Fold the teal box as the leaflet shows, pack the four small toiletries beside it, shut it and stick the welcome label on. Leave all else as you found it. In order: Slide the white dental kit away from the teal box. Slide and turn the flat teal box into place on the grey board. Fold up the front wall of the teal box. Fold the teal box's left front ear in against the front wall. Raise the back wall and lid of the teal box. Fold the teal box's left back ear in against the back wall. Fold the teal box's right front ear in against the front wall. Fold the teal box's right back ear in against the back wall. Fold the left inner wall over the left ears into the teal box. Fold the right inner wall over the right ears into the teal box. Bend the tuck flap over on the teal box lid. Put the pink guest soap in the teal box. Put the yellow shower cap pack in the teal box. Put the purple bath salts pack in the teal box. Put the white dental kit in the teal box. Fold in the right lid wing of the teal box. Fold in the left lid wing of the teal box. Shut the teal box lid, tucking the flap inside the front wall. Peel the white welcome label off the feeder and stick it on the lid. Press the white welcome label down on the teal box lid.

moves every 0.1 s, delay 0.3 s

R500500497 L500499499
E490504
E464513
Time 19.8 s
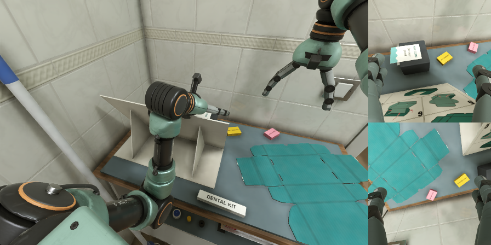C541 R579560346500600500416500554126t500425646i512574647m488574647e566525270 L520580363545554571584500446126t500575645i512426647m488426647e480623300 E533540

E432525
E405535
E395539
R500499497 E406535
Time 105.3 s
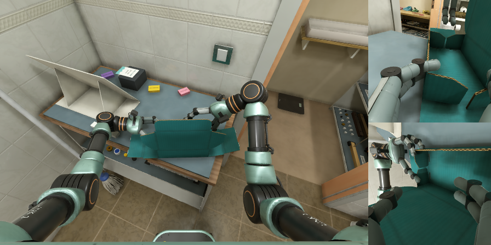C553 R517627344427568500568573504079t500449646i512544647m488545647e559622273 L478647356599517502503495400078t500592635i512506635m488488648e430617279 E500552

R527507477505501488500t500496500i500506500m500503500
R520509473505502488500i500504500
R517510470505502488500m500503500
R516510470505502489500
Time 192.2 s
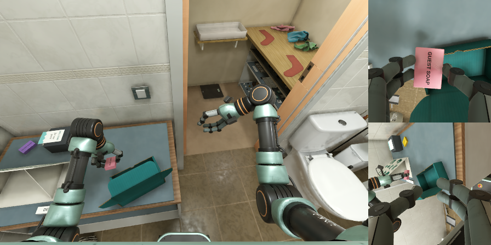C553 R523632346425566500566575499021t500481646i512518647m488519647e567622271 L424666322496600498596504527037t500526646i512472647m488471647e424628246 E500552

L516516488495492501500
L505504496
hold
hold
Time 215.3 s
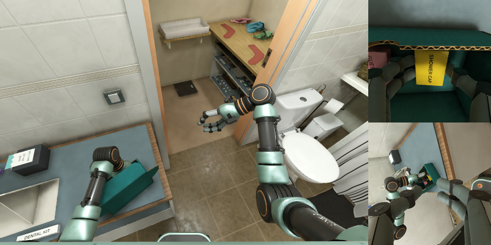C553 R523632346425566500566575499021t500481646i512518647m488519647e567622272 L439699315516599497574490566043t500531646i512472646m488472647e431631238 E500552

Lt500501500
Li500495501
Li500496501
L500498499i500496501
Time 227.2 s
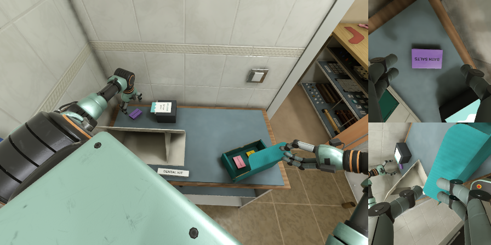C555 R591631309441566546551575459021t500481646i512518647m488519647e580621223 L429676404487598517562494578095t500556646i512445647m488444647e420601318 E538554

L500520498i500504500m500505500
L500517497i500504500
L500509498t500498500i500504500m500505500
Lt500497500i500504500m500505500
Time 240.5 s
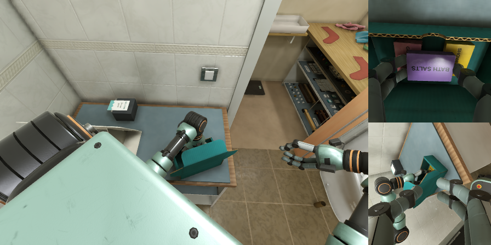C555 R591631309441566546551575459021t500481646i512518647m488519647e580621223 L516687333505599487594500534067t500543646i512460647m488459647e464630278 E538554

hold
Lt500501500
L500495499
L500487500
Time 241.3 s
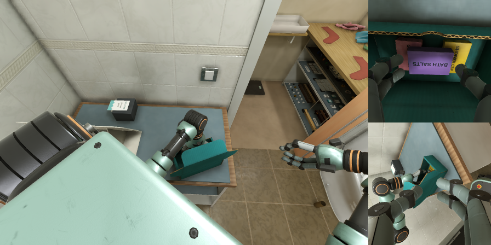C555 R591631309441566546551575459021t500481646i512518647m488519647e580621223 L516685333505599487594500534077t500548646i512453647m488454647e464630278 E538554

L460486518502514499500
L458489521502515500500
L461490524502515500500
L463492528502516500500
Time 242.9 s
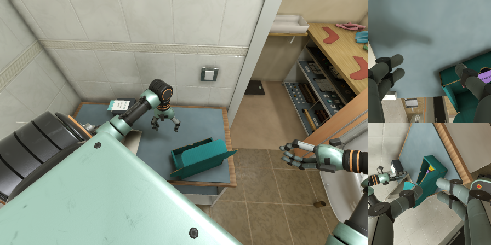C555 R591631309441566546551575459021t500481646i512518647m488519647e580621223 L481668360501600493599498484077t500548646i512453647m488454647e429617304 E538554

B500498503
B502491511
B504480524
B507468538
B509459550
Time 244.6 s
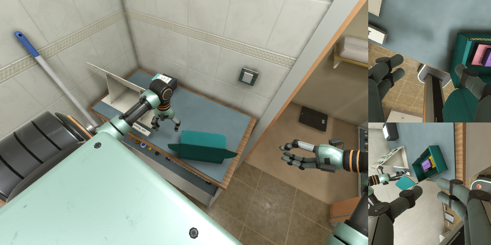C555 R591631309440566546551576459021t500481646i512518647m488519647e580621224 L481668360500600493599498484077t500548646i512453647m488454647e429617304 E538554

hold
L497500500
hold
hold
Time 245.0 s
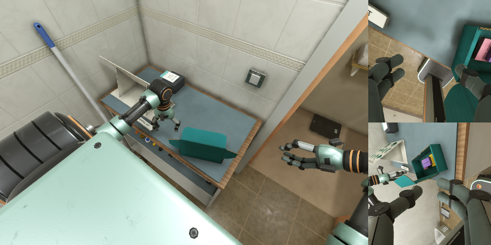C555 R591631309440565546551576459021t500481646i512518647m488519647e579621224 L480668360500600493599499484077t500548646i512453647m488454647e428617304 E538554

hold
hold
hold
hold
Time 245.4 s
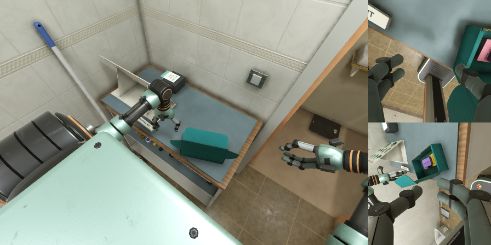C555 R591631309441566546552575459021t500481646i512518647m488519647e581621223 L481668360501600493599498484077t500548646i512453647m488454647e430617303 E538554

L497500501500501500500t500501500m500499500
L485503509501506500500t500509500i500491500m500490500
L473506518502511499500t500519500i500482500m500482500
L466507522502513499500t500524499i500475499m500478500
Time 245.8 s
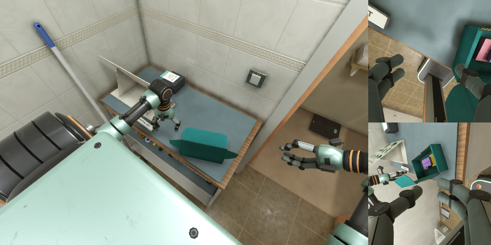C555 R591631309441566546551575459021t500481646i512518647m488519647e580621223 L481668360500600493599498484077t500548646i512453647m488454647e429617304 E538554

L465507523502513499500t500525496i500476496m500473495
L466508522502513500500t500526489i500473489m500473489
L466508522503514500500t500526484i500472484m500471484
L467508522503514500500t500519487i500478487
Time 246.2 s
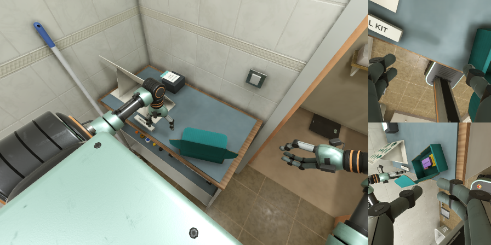C555 R591631309441566546551575459021t500481646i512518647m488519647e580621223 L471670367500600494596498471109t500564646i512438647m488438647e422612307 E538554

L467507522502513500500t500513491m500487492
L466507523502513500500t500505496
L469507521503513500500t500502498
L480504512502508500500
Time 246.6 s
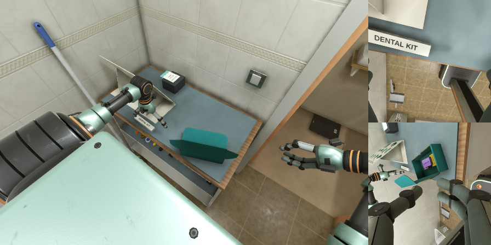C555 R591631309441566546551575459021t500481646i512518647m488519647e580621223 L457675377500600497588499452126t500594633i512406634m488406634e417605310 E538554

L493500503
hold
hold
hold
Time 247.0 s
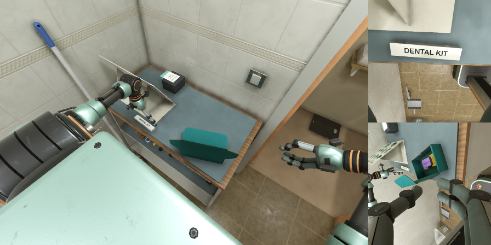C555 R591631309441566546551575459021t500481646i512518647m488519647e580621223 L445678385500600499579499438126t500599629i512402631m488401631e416602313 E538554

L501514502501501500500t500496504i500505503m500505503
L501529505501502500500t500495505m500506503
L501531503500502500500t500494505i500505503m500506503
L501525501t500493505i500505503m500505503
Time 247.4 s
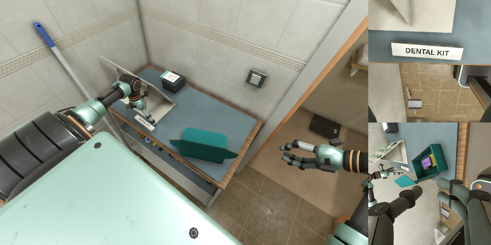C555 R591631309441566546551575459021t500481646i512518647m488519647e580621223 L444678386500600500579500438126t500599628i512402631m488401631e416602313 E538554

L501521499t500493505i500504503m500506504
L500517499i500504503m500505504
L500509498t500495504i500506504m500505504
Lt500495503i500507504m500504503
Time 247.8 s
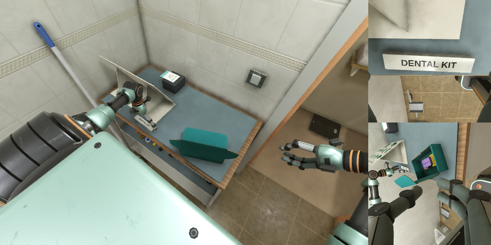C555 R591631309441566546551575459021t500481646i512518647m488519647e580621223 L445690387500600500577499436126t500593634i512407634m488408634e425608313 E538554

Lt500495503i500507504m500505503
Lt500495503i500505503m500505503
Li500504503m500505503
Lt500502499i500499500m500499500
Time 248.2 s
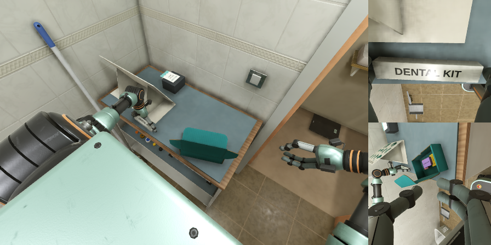C555 R591631309441566546551575459021t500481646i512518647m488519647e580621223 L445695387500600500577500436126t500586639i512413639m488413639e428610314 E538554

L500499499t500499500i500501500m500501500
Lt500495502i500504501m500504501
Lt500492504i500506503m500506503
hold
Lt500494503
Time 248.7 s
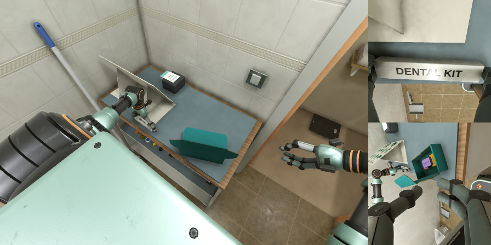C555 R591631309441566546551575459021t500481646i512518647m488519647e580621223 L445695387500600500577500436126t500584640i512416640m488415640e428610314 E538554

L500493499t500493503i500506503m500506503
L499482499i500507503m500507503
L500468498501501500500
L501456496
L504455488501504499500
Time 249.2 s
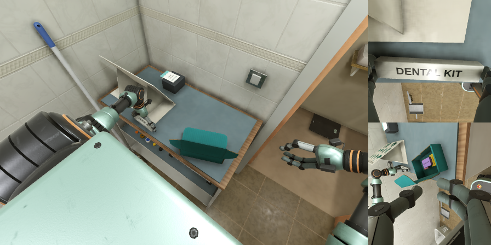C555 R591631309441566546551575459021t500481646i512518647m488519647e580621223 L445694387500600500577500436126t500582641i512417641m488417641e428609314 E538554

L511460477503510497500
L521470468503511496500
L531479466504508496500
L539487472504501497500
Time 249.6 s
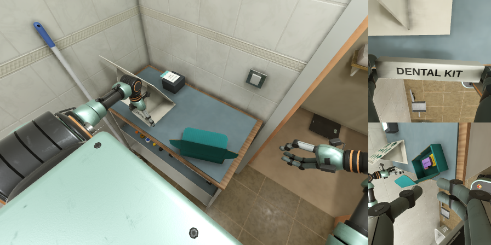C555 R591631309441566546551575459021t500481646i512518647m488519647e580621223 L446676385501600502574501433126t500583641i512418641m488418641e416603312 E538554

L545493481503494499500
L549497486503490500500
L550499488503488501500
L549500488502487502500
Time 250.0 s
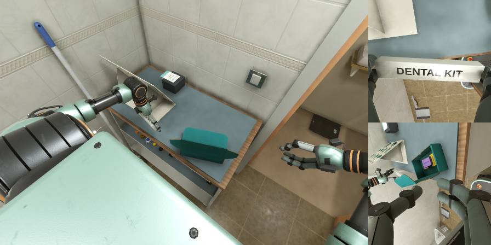C555 R591631309441566546551575459021t500481646i512518647m488519647e581621223 L460669373505600508569502428126t500583641i512418641m488418641e406596308 E538554

L549500487502487502500
L548501485500488501500
L547503484497489501500
L546505483495489502500
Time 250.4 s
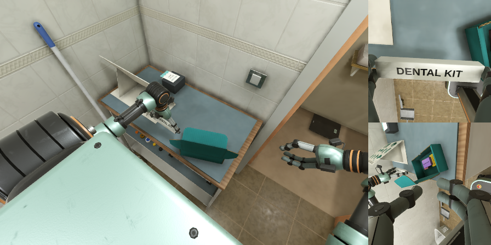C555 R591631309441566546551575459021t500481646i512518647m488519647e580621223 L482669368502599513581506442126t500583641i512418641m488418641e424615302 E538554

L546506482492489501500
L546507481491489501500
L545508481491490501500
L545508480490490501500
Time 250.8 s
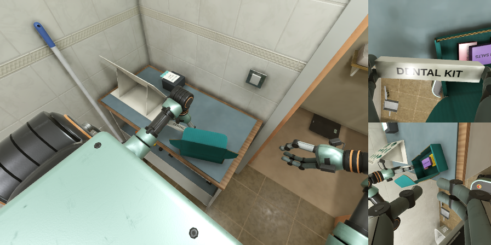C555 R591631309441566546551575459021t500481646i512518647m488519647e580621223 L502671361498600507590505456126t500583641i512418641m488418641e451626296 E538554

L545508480490490500500
L534505485493492500500
L515502493497496500500
hold
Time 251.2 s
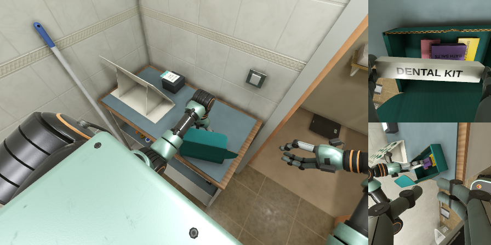C555 R591631309441566546551575459021t500481646i512518647m488519647e580621223 L522675353496600492595501470126t500583641i512418641m488418641e473626294 E538554

hold
hold
Lt500492504i500505502m500505502
hold
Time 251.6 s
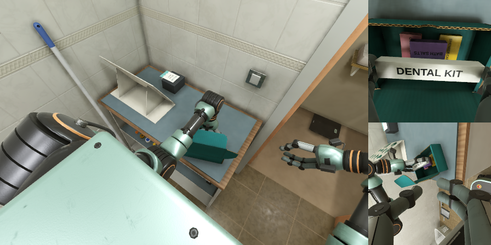C555 R591631309440566546551575459021t500481646i512518647m488519647e580621223 L528676350496599487597500475126t500583641i512418641m488418641e481623295 E538554

L499499500
hold
hold
hold
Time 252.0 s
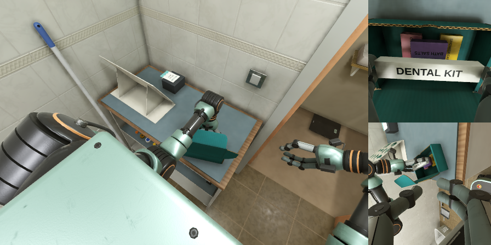C555 R591631309441566546551575459021t500481646i512518647m488519647e580621223 L528676350497599487597500475126t500583641i512418641m488418641e481623295 E538554

L498510500
L498521501500501500500
L499522500
L500517500
L499509499
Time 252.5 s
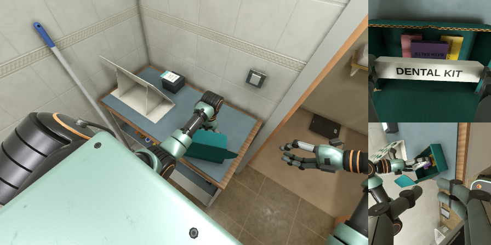C555 R591631309441566546551575459021t500481646i512518647m488519647e580621223 L528676350497599487597500475126t500582641i512417641m488417641e480623295 E538554

L499502499
hold
hold
R499499500511488491500 Lt500495503i500505503m500505503
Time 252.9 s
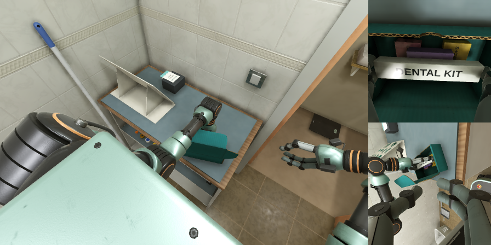C555 R591631309441566546551575459021t500481646i512518647m488519647e580621223 L528685351496599487597500474126t500582641i512417641m488417641e480623295 E538554

R499499500522475483500 Lt500498501i500502501m500502501
R499499499527470479500 L499497499t500501499i500499499m500499499
R500499499527471479500 L499494499t500502498i500498498m500498498
R500499499527471479500 L499492499t500503498i500496497m500496497
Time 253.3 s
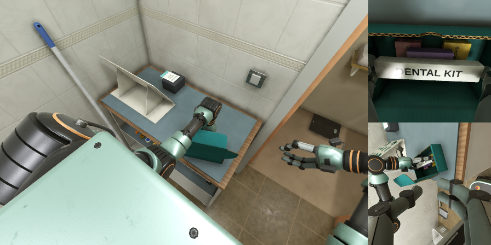C555 R591631309441566547558575467021t500481646i512518647m488519647e580621223 L528685351496599487597500474126t500583641i512417641m488417641e480623295 E538554

R499499499527470479500 L499491499t500503498
R499499499527470479500 L499489499t500504498i500498499m500498499
R499499499527471479500 L499487499t500503498
R499499499527471479500 L499485499i500499499m500499499
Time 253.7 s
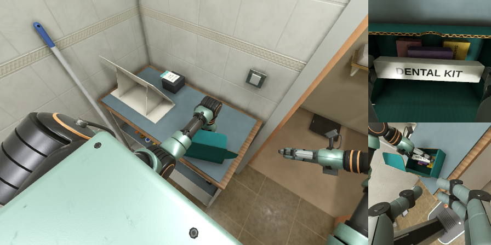C555 R591631309441566547579559518021t500481646i512518647m488519647e580621223 L528684350496599487597500474126t500584639i512416640m488416640e480623295 E538554

R499499499525472480500 L500484499t500502499
R499499499516482487500 L500489499t500501499m500499499
Li500499500m500499500
hold
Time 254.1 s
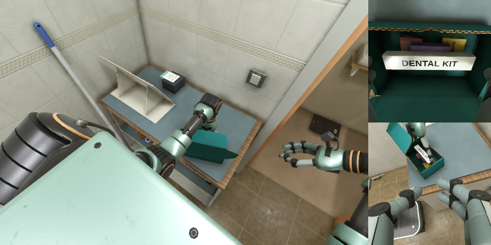C555 R591631309441566547568510573021t500481646i512518647m488519647e580621223 L528678350497599487597500474126t500588637i512413638m488413638e480623295 E538554

R499499499500500500500
Rt500496500i500504500m500503500 Lt500497502i500503502m500503502
R501497498t500488500i500512500m500512500 L500496500500502498500t500489507i500511507m500512507
R502495497500500501500t500480500i500520500m500520500 L501493501500504496500i500512508m500512508
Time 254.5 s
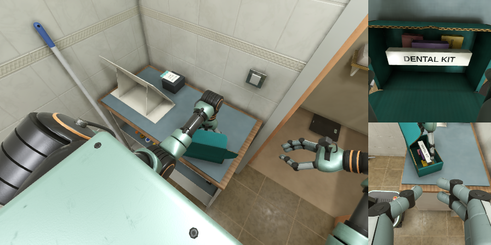C555 R591631309441566547556492583021t500481646i512518647m488519647e580621223 L528676350496599487597500474126t500589636i512412637m488412637e480623295 E538554

R502493496t500475500i500526500m500526500 L502492501500505495500t500490507i500511507m500511507
R502493496500501501500t500473500i500528500m500528500 L502492501499505495500t500491504i500511504m500510504
R503494496500501501500t500472499i500529499m500529499 L502492502499505495500t500492502i500512502m500512502
R502494497t500472499i500528499m500528499 L502491502500505495500t500492501i500510501m500511501
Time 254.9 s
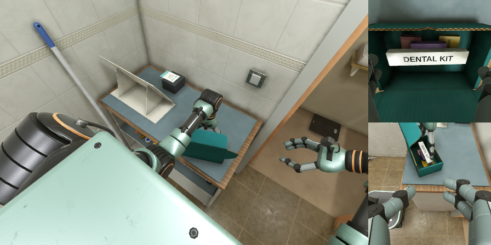C555 R592630308440565546556492583048t500467646i512532647m488532647e581621223 L528674351500599487596496471126t500580642i512421643m488421644e480623296 E538554

R502494497501500501500t500474497i500525496m500525496 L502492501500505495500i500513500m500512500
R502494497501500502500t500474491i500527490m500527490 L502493501499505495500t500495500i500512500m500512500
R502494496t500481491 L502492501499505495500t500490500i500512500m500511500
R503493496500501501500 L502491502500505495500t500490500i500512500m500512500
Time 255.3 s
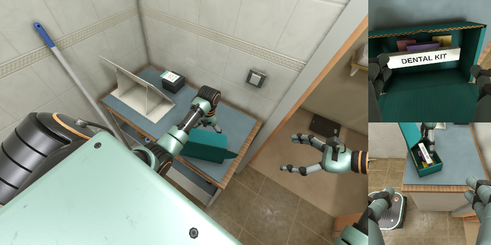C555 R593627307440564547556493582116t500433646i512566647m488566647e582620222 L530671352506599486592489463119t500570645i512434647m488435647e478623297 E538554

R502493496500501501500 L502492502500505495500t500490500i500512500m500512500
R502494497t500498498 L502492501500505495500t500492500i500512500m500512500
R502494497500500501500m500501499 L502492501499505495500t500492500i500512500m500512500
R502494496 L502492501499505495500t500491500i500512500m500512500
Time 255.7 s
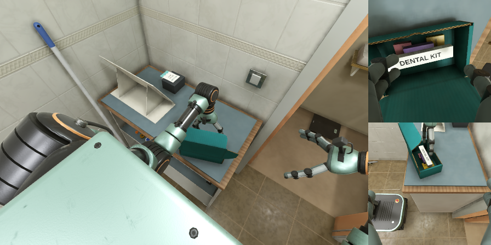C555 R594625306439563548557494582126t500411637i512588638m488588638e585620220 L531668353512598485588482457095t500560646i512449647m488448647e476623299 E538554

R502495496500501501500 L502492502500505495500t500491500i500512500m500512500
R502494496 L502492502500505495500t500490500i500506500m500510500
R502494496500500502500 L502492502500505495500t500490500i500505500m500505500
R502494497 L502492501500505495500t500490500i500504500m500504500
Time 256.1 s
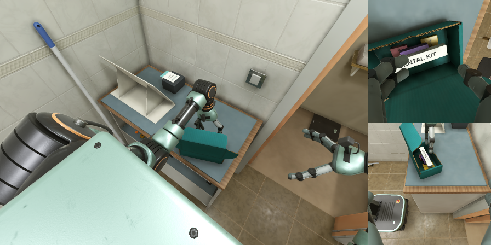C555 R595623305438562548558494581126t500410636i512588638m488589637e587619220 L532665354518597483583475450071t500550646i512463647m488462647e475623301 E538554

R503494497501500501500 L502492502499505495500t500489500
R502494497501501501500 L502492502499504495500t500499500i500502500
R501496497 L501495500500503497500t500496499i500505499m500504499
Lt500495500i500501500m500501500
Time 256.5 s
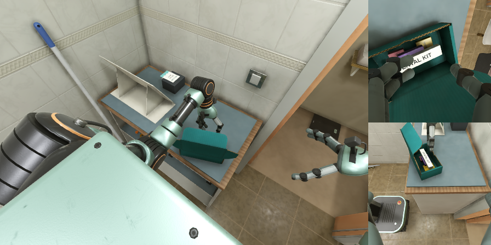C555 R596621304437561548558496581126t500410636i512588637m488589637e589618219 L533662355523595481578470445054t500540646i512468647m488469647e473622303 E538554

Lt500495499i500502499m500502499
Lt500498500i500499500m500499500
Lt500498500
hold
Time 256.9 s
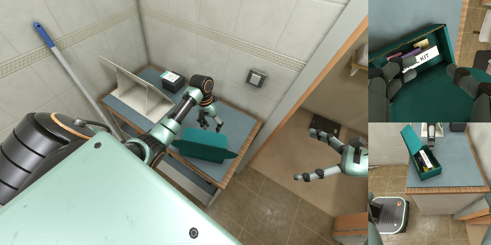C555 R597619303437560549559496581126t500410636i512588637m488589637e590618217 L534660355526594479574466441045t500534645i512472646m488472646e472621304 E538554

R499498499
hold
hold
R499499499
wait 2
B500500504
B501500515
B502500531
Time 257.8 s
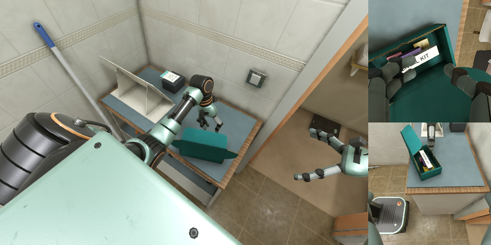C555 R597619303437560549559496581126t500410636i512588637m488589637e590618218 L534660355526594479574467442041t500530645i512472646m488472646e472621304 E538554

B503500546
B503500557
B503500565
B504500570
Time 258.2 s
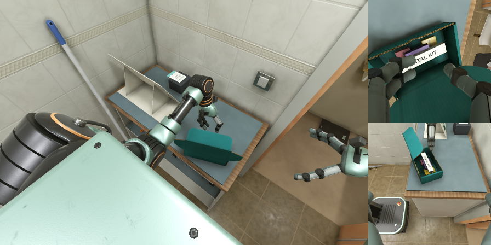C555 R597619304437560549559496581126t500410636i512588637m488589637e589618216 L534660355526594480574467441041t500530645i512472646m488472646e473621305 E538554

B504500568
B503501562
B503501554
B502500541
